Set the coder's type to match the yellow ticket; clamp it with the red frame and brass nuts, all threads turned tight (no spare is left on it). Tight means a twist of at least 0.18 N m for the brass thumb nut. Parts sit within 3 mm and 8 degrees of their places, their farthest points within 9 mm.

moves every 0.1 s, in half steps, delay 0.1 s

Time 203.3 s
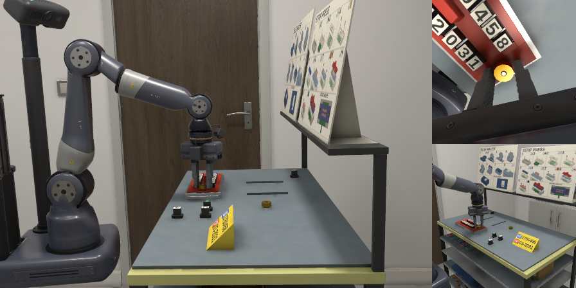C509 R488578548501600500596499470029e411484547

R498498499500392500500
R499498497500390500500
R501500498500388500500
R500500500500390500500
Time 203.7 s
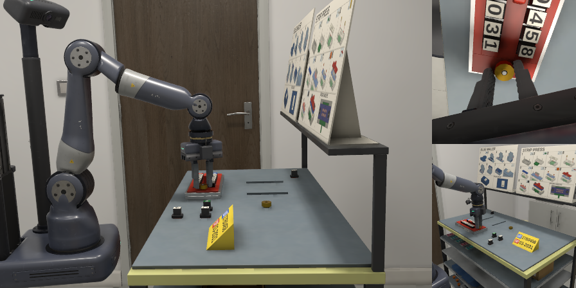C509 R488578548500600500587500549029e411484547

R500500500501390498500
R498500499501398498500
R498500499500434500500
hold
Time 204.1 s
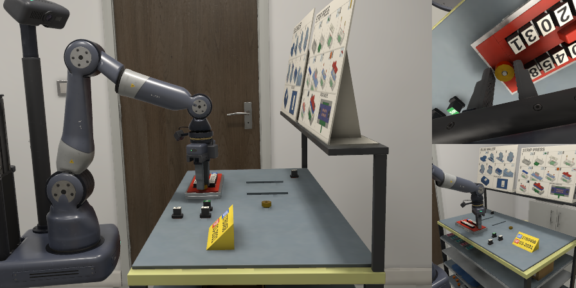C509 R488578548501600500529500596029e411484546

hold
hold
R500498500500500500486
hold
hold
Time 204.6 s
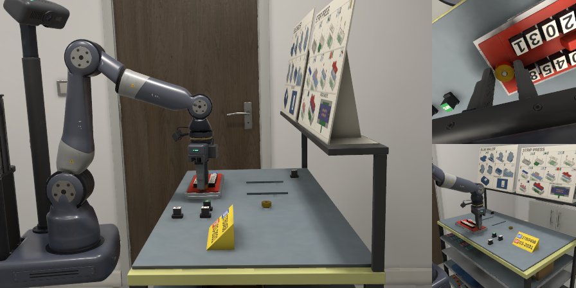C509 R488578548500600500525500597026e411484547

hold
R499500497500524500500
R499500497500568500500
R499500497500598500500
